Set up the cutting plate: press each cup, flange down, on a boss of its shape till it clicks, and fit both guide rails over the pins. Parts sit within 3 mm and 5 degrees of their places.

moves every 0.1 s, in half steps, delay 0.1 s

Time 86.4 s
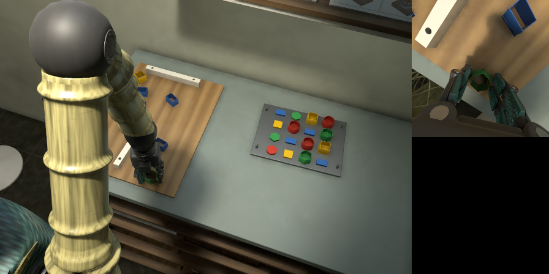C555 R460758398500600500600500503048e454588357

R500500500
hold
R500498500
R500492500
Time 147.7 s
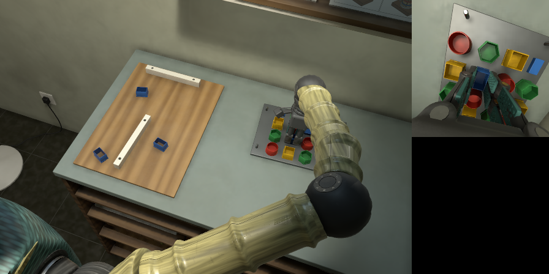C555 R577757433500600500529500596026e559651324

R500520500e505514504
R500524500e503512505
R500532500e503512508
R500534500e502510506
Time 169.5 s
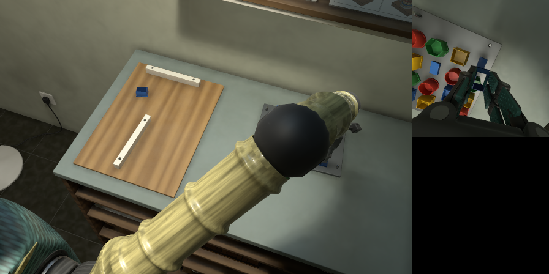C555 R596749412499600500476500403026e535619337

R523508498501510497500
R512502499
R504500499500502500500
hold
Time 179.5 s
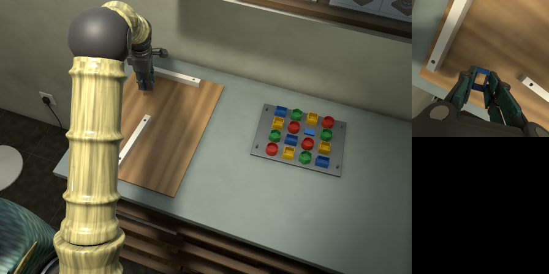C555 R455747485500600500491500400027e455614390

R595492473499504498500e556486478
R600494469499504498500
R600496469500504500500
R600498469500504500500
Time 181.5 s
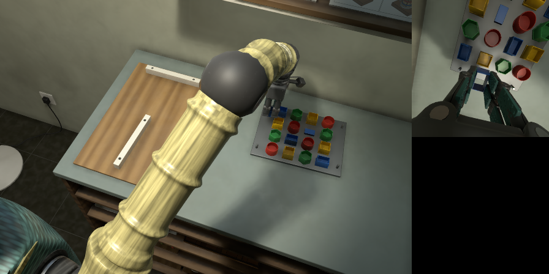C555 R564745451500600500476500403027e516619364

R598506469
R588510473501504497500
R576514476501504497500e538530488
R562514481
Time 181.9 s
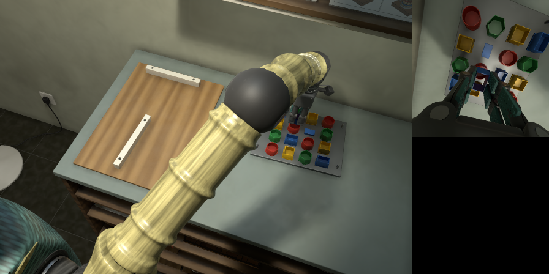C555 R584747445500600500472500404027e525626360

R552514483500502500500
R540512487
R526508492
R514502495501502497500
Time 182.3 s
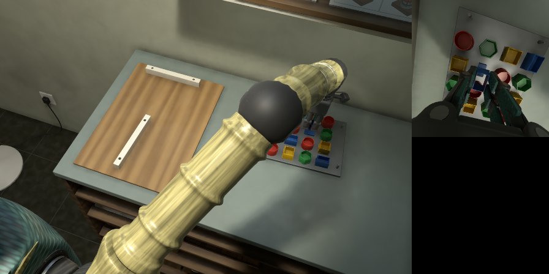C555 R593750443499600500472500404027e530631359

hold
hold
hold
hold
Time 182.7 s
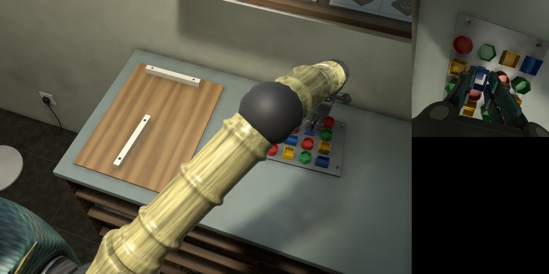C555 R594750442500600500471500404027e530631360

hold
hold
R496498501
hold
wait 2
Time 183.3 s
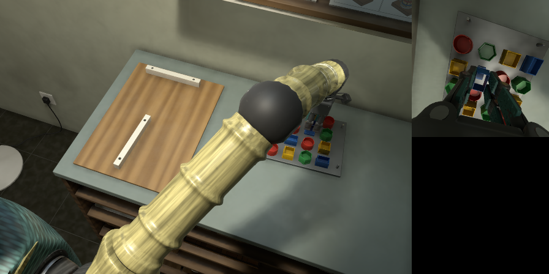C555 R594750442500600500471500404027e530631360

R500508500
R501520502500498500490
R501524502500498500490
R500522500500500500490
R498516501
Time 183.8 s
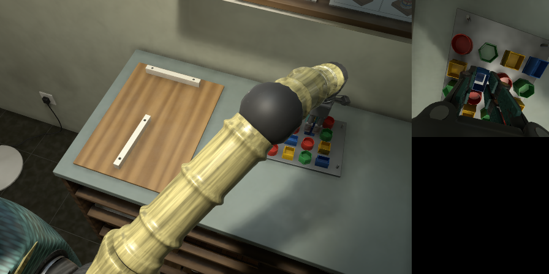C555 R594754443500600500471500404026e531633361

R497512499
R497510499
R497510499
R500514500
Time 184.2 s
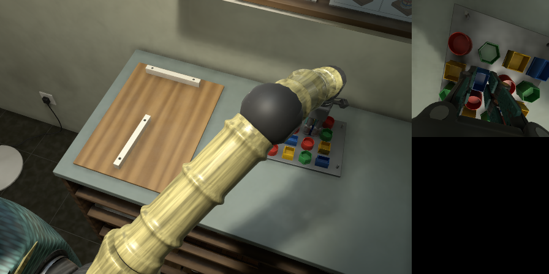C555 R594757443500600500471500404026e531635362

R500520500
R500526500
R500534500
R500536500
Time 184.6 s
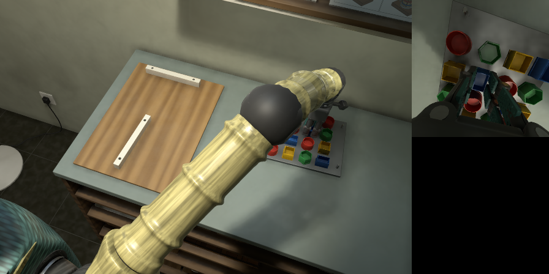C555 R594758443500600500471500404026e532636363

R500532500500500500500
R500514500e505504494
R500498500
R500494500
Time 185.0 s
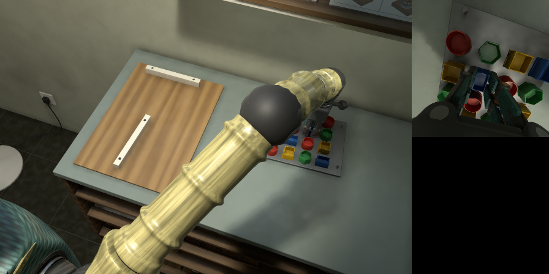C555 R594758443500600500471500404026e532636361

R500492500
hold
hold
R498492501500500500510
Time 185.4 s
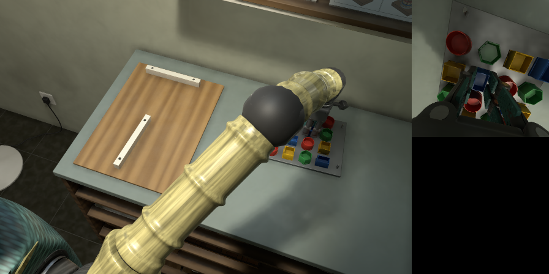C555 R594758443500600500471500404026e532635361

R498492501500500500509
hold
hold
R500498500
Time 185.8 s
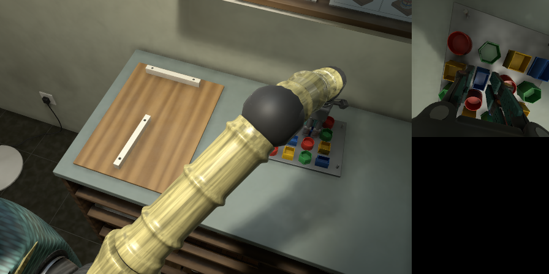C555 R594757443500600500471500404035e532635361

R500492500
R499482498
R497470499
R490464500500498500500
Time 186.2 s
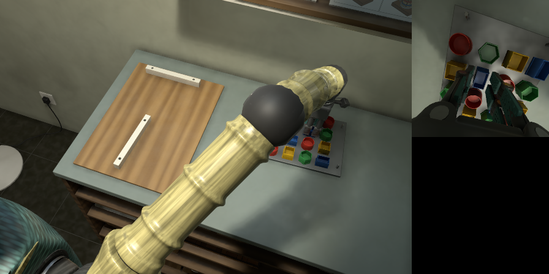C555 R594754443500600500471500404035e531633360

R474464498500492500500
R453468496499488498495
R435474494499482498500
R415482493500478500500
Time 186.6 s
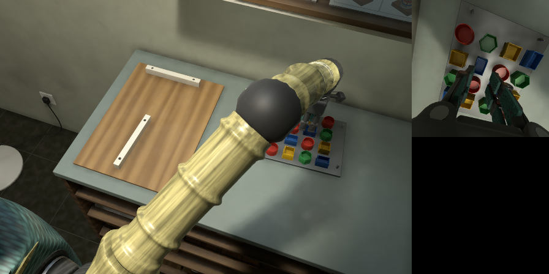C555 R585747442500600500480500402030e527625358

R398488493500474500500e472452478
R389492492500470500500e471452479
R388494490500468500500e467456484
R387494491498468501500e465460488
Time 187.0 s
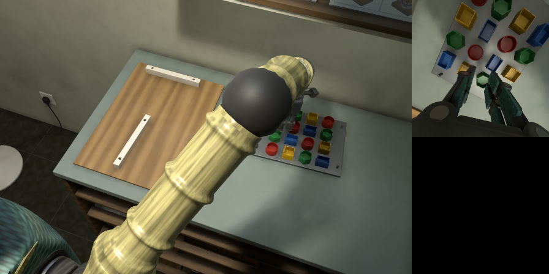C555 R562746440501600500501500400030e520615354

R387496491498470501500e466464490
R387496491498470501500
R386496489499470503500
R387496491501470502500
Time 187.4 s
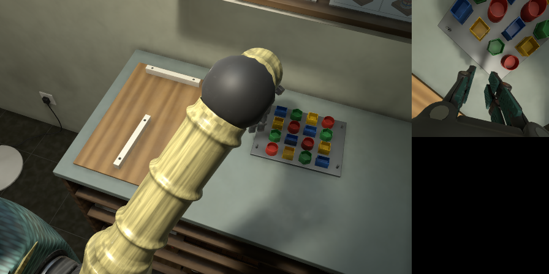C555 R538745438500600500524500403030e511607352

R387498491500470500500e466474497
R388498490498470501500
R388498490498470501500
R388498490500470500500
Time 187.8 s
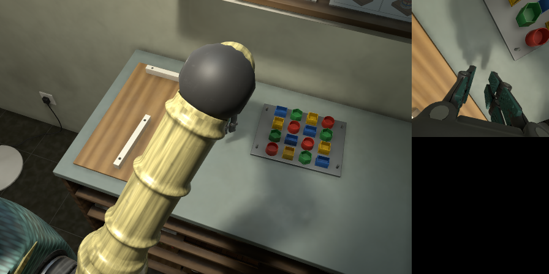C555 R514745436501600500545500411030e502601352

R387496491501468502500e467482501
R387496491499468503500e471486503
R388498490498470501500e466488507
R388500490498470501500
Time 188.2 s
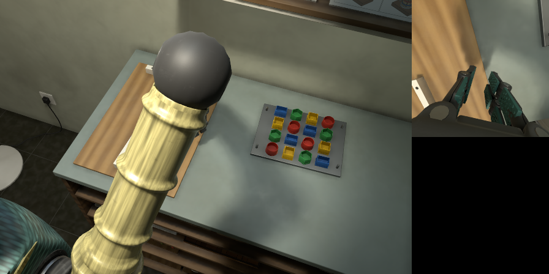C555 R489744434501600500565500424030e493597353

R387500491501470502500
R389502492501470502500
R389508492498470501500e462496522
R395512493498472501500e464500525
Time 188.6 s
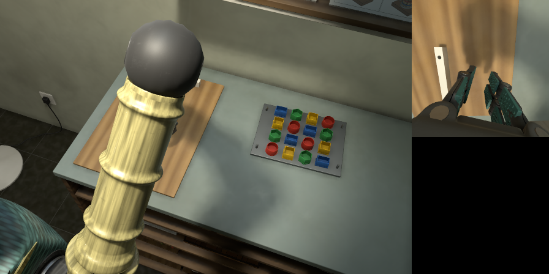C555 R465745432501600500581499441030e483594357

R407514492499474503500e466502524
R421512492501478502500e469504522
R435514494501482502500
R449514497500486500500
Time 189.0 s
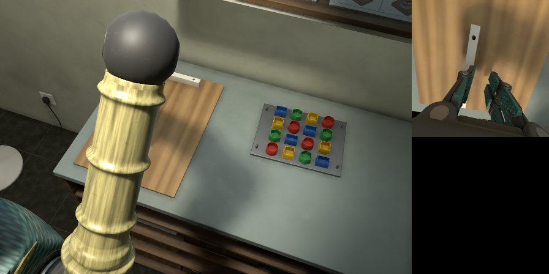C555 R447748430501600500589500455030e475595362

R460512499498490501500
R474508498499494503500
hold
R499500498
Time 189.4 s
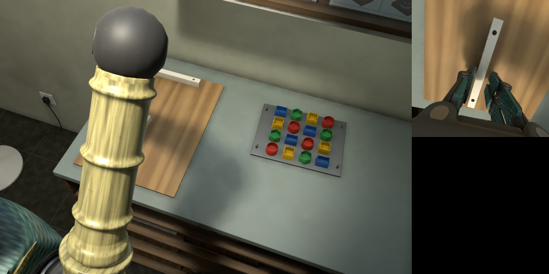C555 R441750430500600500592500460030e472596364

R500498500500500500500
hold
R498506501
R500520500
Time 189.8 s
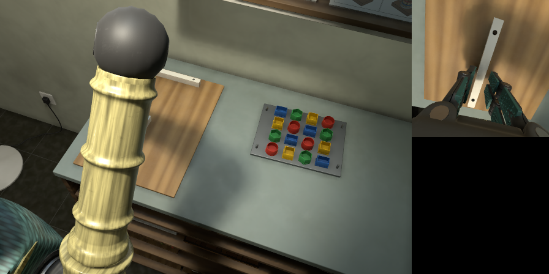C555 R441750430500600500592500460030e472596365

R500530500
R499532498
R499528498
R500520500
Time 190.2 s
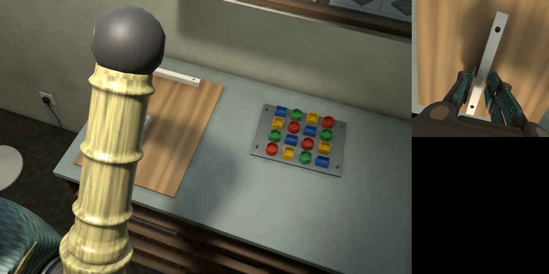C555 R441756430500600500592500460030e470598369

R500512500
hold
hold
R500500500500500500486
hold
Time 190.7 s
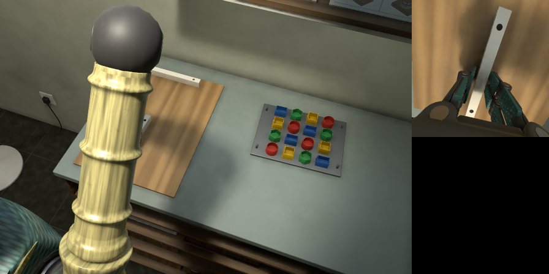C555 R441758430500600500592500460030e469599370

R500500500
hold
hold
R500492500
R500484500
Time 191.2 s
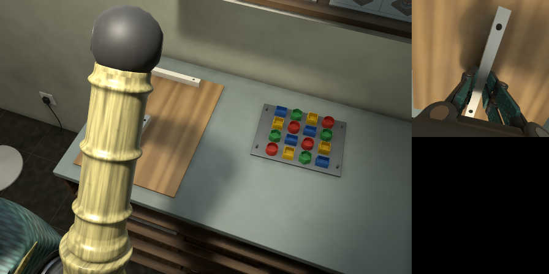C555 R441758430500600500592500460020e469599370

R500472500e511488480
R502464499e515484473
R514460500e523484467
R530462498e534486464
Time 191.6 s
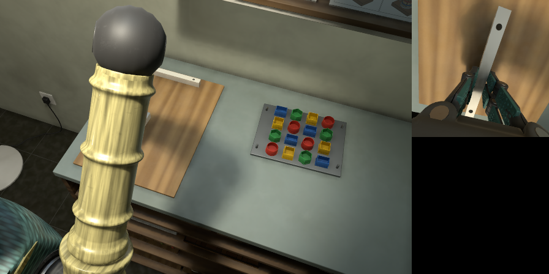C555 R442752430500600500592500460020e472596365

R553470500e546492465
R574480497500498500500e556498468
R591490498e566504469
R604492499501498497500e570508468
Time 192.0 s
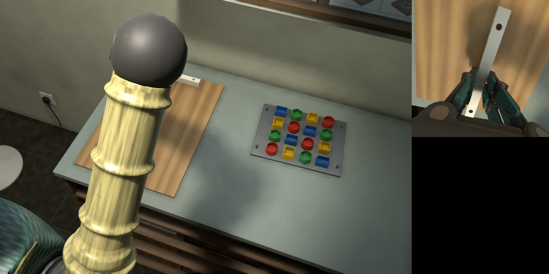C555 R455746429499600500592501461020e485595357

R610494497501498497500
R611496498
R611496498499498498500
R611496498e567520463
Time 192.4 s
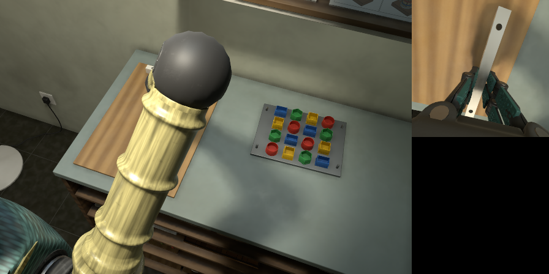C555 R479746429500600500592500462020e501599350

R611496498502498499500e567522460
R610496497502496499500e561522462
R610496497e558522464
R611498498501498497500e555526467
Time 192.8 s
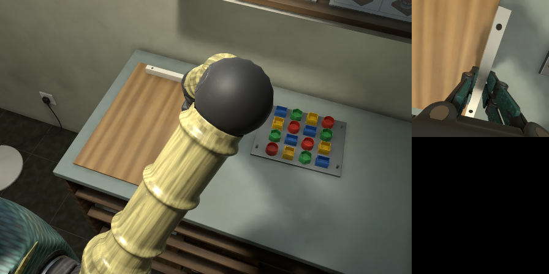C555 R503745428499600500593501464020e516604341

R611498498e553528468
R611496498501498497500e550528467
R609494500
R610496497
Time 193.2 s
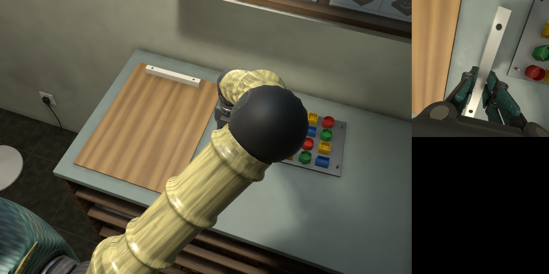C555 R527745427500600500594500465020e528611334

R608496498502498499500
R611498498e546538475
R611498498499498498500e544540479
R610498497499496498500e539538483
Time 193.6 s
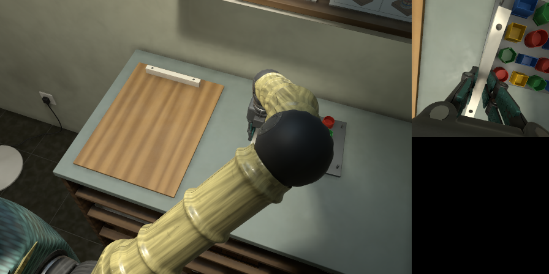C555 R551744427499600500594501466020e538619328

R608496498e534536486
R608496498e534538489
R608498498501498497500e533540494
R609500500e529542499
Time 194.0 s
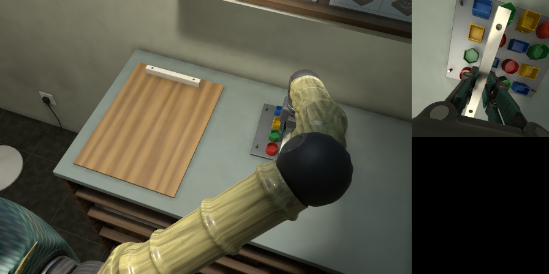C555 R575744426499600500595501468020e546628326

R609504500502498499500e528546505
R607506499e526546509
R598510498501498497500e524546513
R584512498e520542515
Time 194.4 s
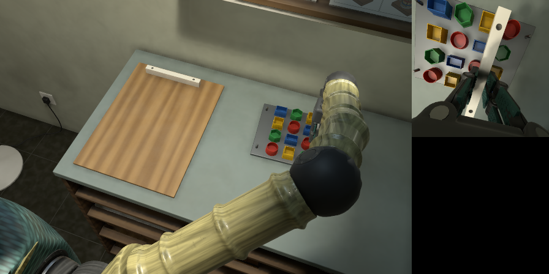C555 R599746425499600500595501470020e552638328

R568514499
R556512500502498499500
R542510500
R529506499
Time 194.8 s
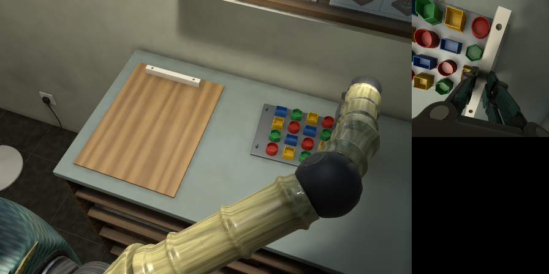C555 R614749425499600500596501471020e555646331

R514502500
R503498501
hold
hold
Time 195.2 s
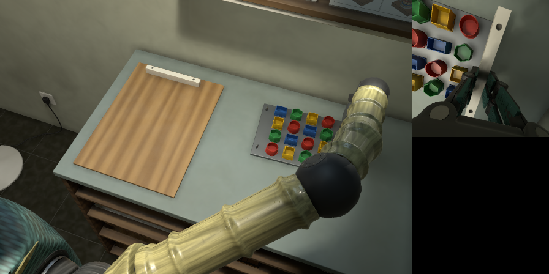C555 R617750425500600500596500471020e555647331

hold
hold
R497506499
R496514498499500498490
R496516498
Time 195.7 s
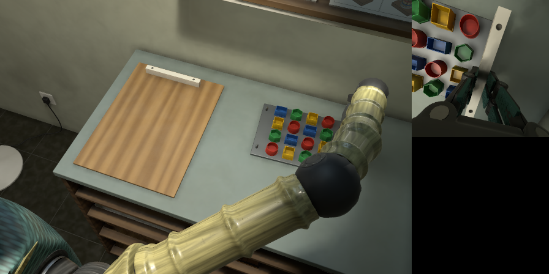C555 R616752425500600500596500471020e555647332

R497512499500500500500
R497508499
R499508498
R498510501
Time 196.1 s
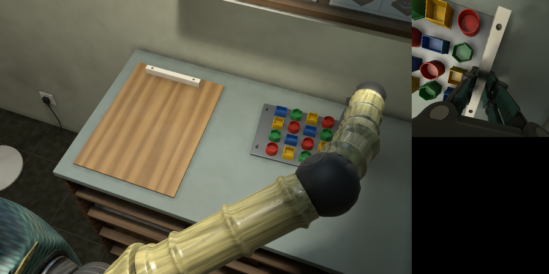C555 R616754425500600500596500471019e555648332

R498510501
R498510501
R497512499
R497512499
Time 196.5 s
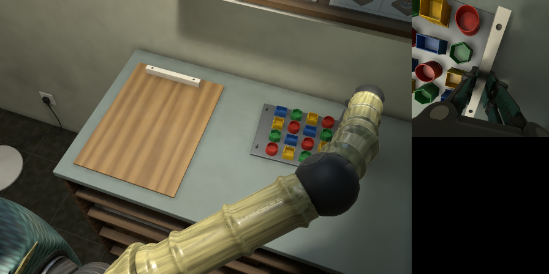C555 R616757425500600500596500471019e556650333

R499510498
hold
hold
R498504501502500499510
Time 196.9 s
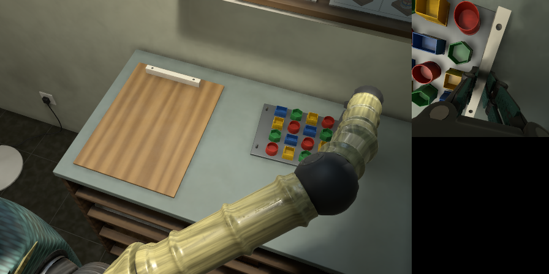C555 R616758425500600499596500471019e556650334

R498504501502500499509
hold
hold
R499494498
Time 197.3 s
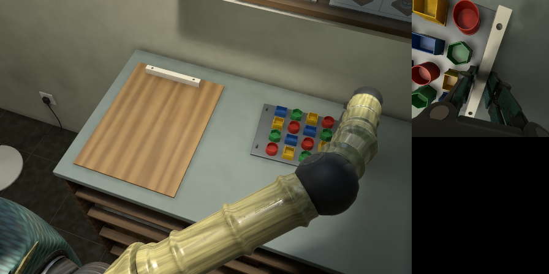C555 R616759425500600500596500471028e556650334

R499490498
R498486501
R498476501e502496492
R496468501
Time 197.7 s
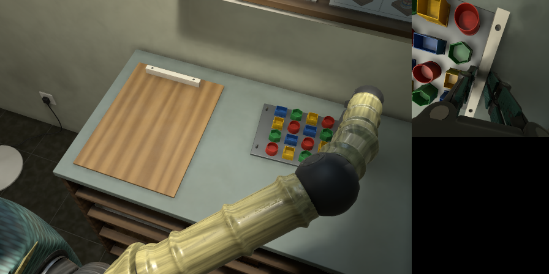C555 R616757425500600500596500471028e556649333

R485462506500496500500
R470464516500490500500
R452472529500486500500
R436478537500482500500
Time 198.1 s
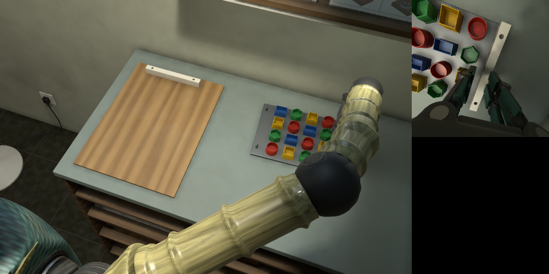C555 R611750428500600500597500477028e554645332

R420482546500476500500
R407490552500472500500e480480524
R402492556500470500500e481484528
R402494556500470500500e478484532
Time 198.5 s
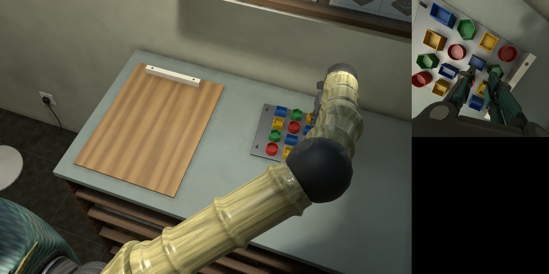C555 R592747439500600500600500497028e549640337

R402494556500470500500e476486536
R402494556500470500500e476490536
R402494556500472500500e476490539
R404496555500472500500
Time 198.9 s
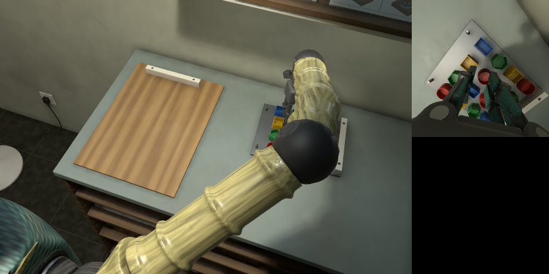C555 R571746451501600500598499519028e544637345

R404496555501470502500
R403496557501470502500
R405496556500470500500e470500545
R404496555500470500500e470502545
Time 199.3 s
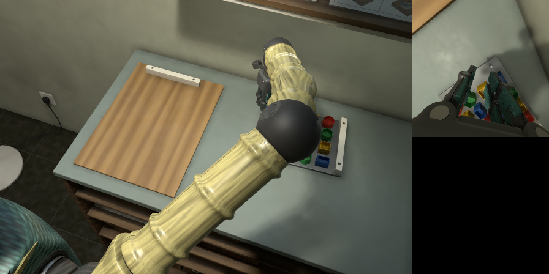C555 R551746463501600500591499541028e537636356

R404496555500472500500e467502547
R404496555500472500500e465502548
R402496556501470502500
R402496556501470502500
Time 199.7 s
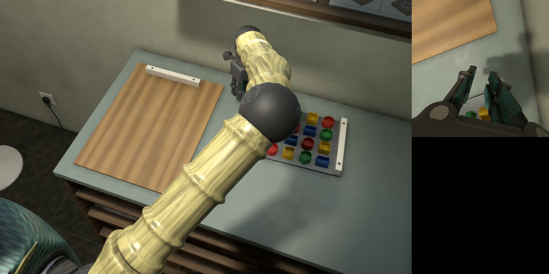C555 R530745475500600500580500560028e529636366

R405496556500472500500
R405496556500472500500e459512550
R404498555500470500500
R407500555501470502500
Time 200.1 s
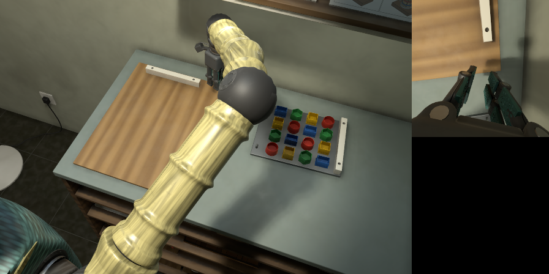C555 R509744488500600499565500576028e519638378

R404504555501470502500
R404508555502472499500e454522549
R415512549502474499500
R428512543501478502500
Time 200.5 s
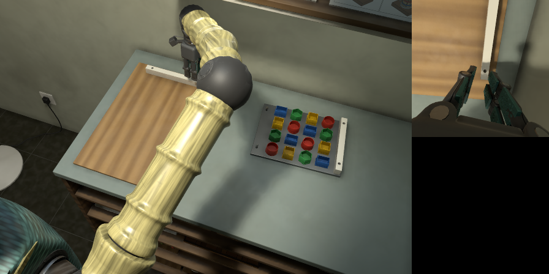C555 R489746499501600500547500588028e508643389

R439514535501482502500
R449514528502484499500
R462512522502488499500
R473508517500492500500
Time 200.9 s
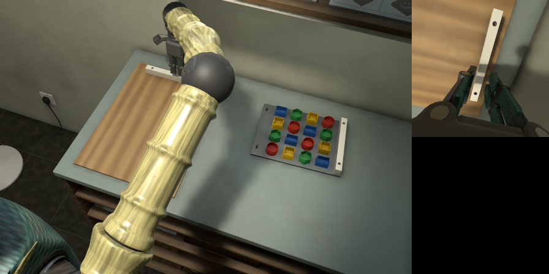C555 R478749506501600500536500593028e501647396

R487504509
R494502502
hold
hold
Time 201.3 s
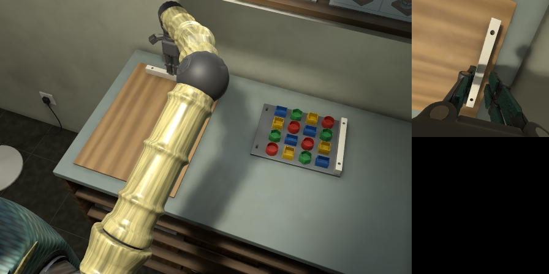C555 R476750507500600500535500594028e500648398

hold
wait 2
R502500499
hold
hold
